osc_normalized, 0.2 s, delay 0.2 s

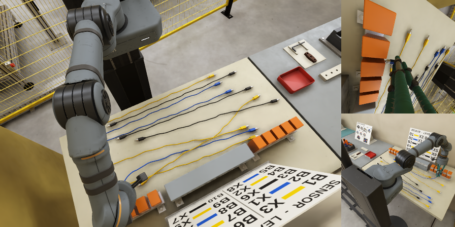R 591 -197 933, -26 -6 -96, -50 -85 18, 19. Base. Camera 730 -46 1683, -42 17 -89, 44 90 -4

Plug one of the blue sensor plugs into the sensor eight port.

[0.056, 0.006, 0.000, 0.000, 0.000, 0.000, 0.85, 0.000, 0.000, 0.000]
